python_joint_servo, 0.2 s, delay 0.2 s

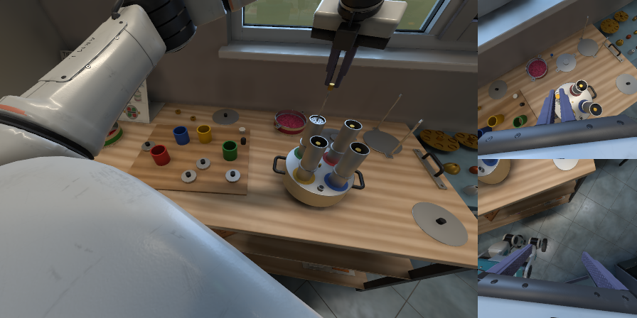R joints 18 108 8 132 -59 98 -138, 269 -349 305, 0 0 -100, 0 -100 0, 128. L joints 107 21 -84 74 -100 90 55, 629 115 354, 44 2 -90, 5 -100 0, 12. Torso joints 371. Base. Head 36 49. Camera 133 46 558, 53 39 -75, 59 -81 0
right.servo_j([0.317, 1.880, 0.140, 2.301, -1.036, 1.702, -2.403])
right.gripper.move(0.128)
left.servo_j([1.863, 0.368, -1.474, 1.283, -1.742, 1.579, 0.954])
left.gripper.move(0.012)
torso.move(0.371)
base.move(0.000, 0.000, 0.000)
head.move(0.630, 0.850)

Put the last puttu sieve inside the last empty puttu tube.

right.servo_j([0.318, 1.879, 0.139, 2.301, -1.037, 1.703, -2.403])
left.servo_j([1.746, 0.414, -1.526, 1.393, -1.824, 1.477, 1.033])
left.gripper.move(0.000)
head.move(0.629, 0.849)
